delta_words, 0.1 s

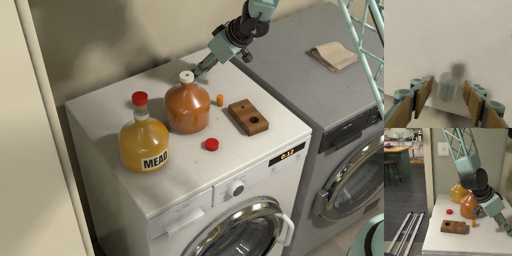R 34 987 1324, -44 82 36, -64 0 -77, 62. Camera 1020, 0 69 72, 100 0 0

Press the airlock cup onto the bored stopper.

R left 1 down 1 away 1 close 40
